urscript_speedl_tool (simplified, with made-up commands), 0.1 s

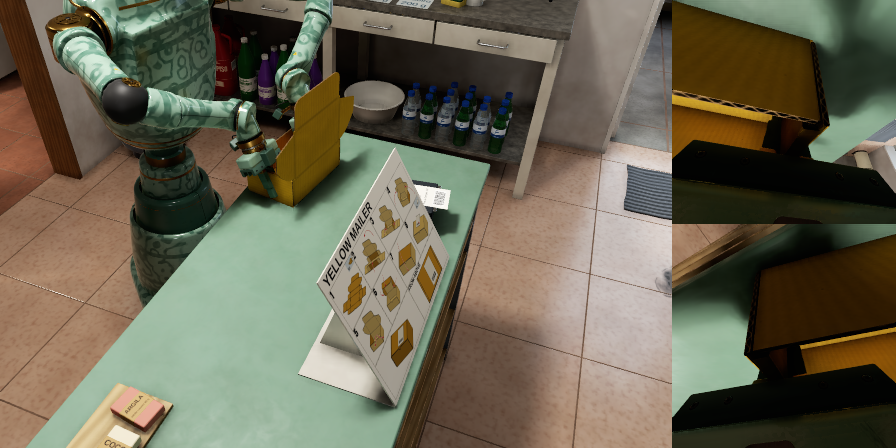R -146 923 1209, 36 90 -22, 51 0 86, 9. L -28 921 1395, 38 90 -23, 52 0 86, 9. Base. Camera 950, 1 65 76, 100 -1 0

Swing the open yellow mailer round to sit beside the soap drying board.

right: speedl(in_tool([0.000, 0.000, 0.000, 0.00, 0.00, 0.00]), a=5)
right: rq_move(255)
left: speedl(in_tool([0.000, 0.000, 0.000, 0.00, 0.00, 0.00]), a=5)
left: rq_move(255)
set_base([0.013, -0.180, 0.24])
